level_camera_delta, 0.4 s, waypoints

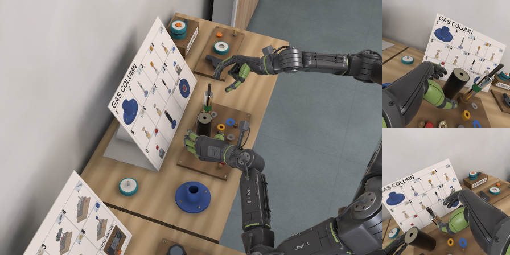R 149 1220 1155, -68 62 -40, -50 0 86, 47, tips 15 16 124, 24 77 125, 6 78 125, -10 40 66, -21 39 59. L 94 1309 1017, -8 52 85, 100 5 7, 79, tips 15 0 125, 21 -94 126, 3 -94 125, -13 -94 122, -27 -93 108. Base. Camera 1427, 3 78 62, 100 -4 0

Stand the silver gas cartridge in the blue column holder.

R500500500500500500500t500500500i500500500m500500500r500500500l500500500 L502449459499498496501t500501500i500500500m500500500r500500500l499498499
